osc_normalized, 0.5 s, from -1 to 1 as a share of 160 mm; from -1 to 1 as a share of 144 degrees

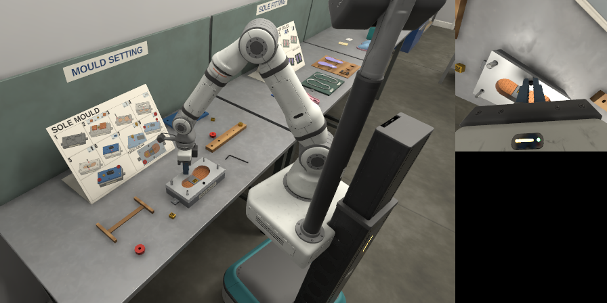R 410 282 60, 0 0 -100, 78 -62 -1, 9. Base. Camera -323 750 885, 56 -52 -64, -64 -77 6

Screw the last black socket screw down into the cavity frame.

[-0.002, 0.007, 0.000, 0.001, 0.001, -0.002, 0.57, 0.000, 0.000, 0.000]
